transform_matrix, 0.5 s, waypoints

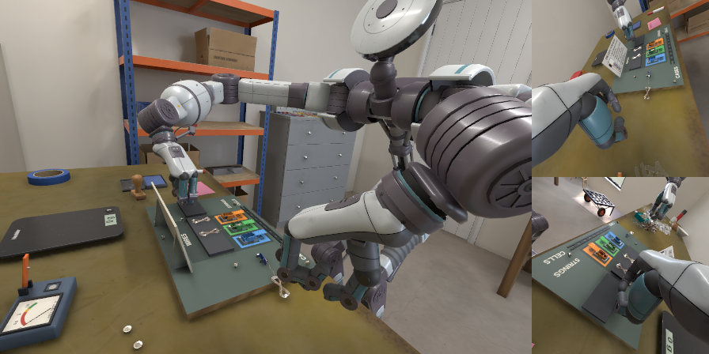R 738 -145 43, 0 0 -100, -13 99 0, 0, tips 24 47 133, 28 67 136, 9 54 84. L 693 339 107, 0 0 -100, -50 87 0, 3, tips 24 -42 133, 27 -76 136, 9 -54 93. Base. Camera 918 526 357, -53 -79 -31, -84 53 9
right matrix: -0.992 -0.129 0.005 0.738 -0.129 0.992 -0.002 -0.145 -0.004 -0.003 -1.000 0.043; gripper: 0.000; thumb: 0.024 0.047 0.133; index: 0.028 0.067 0.136; middle: 0.009 0.054 0.084
left matrix: -0.868 -0.496 0.000 0.693 -0.496 0.868 -0.002 0.339 0.001 -0.001 -1.000 0.107; gripper: 0.003; thumb: 0.024 -0.042 0.133; index: 0.027 -0.076 0.136; middle: 0.009 -0.054 0.093
base: 0.000 0.000 0.000

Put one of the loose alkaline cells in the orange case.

right matrix: -0.523 -0.852 0.000 0.669 -0.852 0.523 -0.002 -0.090 0.002 -0.002 -1.000 0.049; thumb: 0.025 0.054 0.130; index: 0.029 0.061 0.132; middle: 0.009 0.055 0.079
left matrix: -0.862 -0.506 -0.007 0.694 -0.506 0.862 0.000 0.339 0.006 0.003 -1.000 0.106; index: 0.026 -0.076 0.136
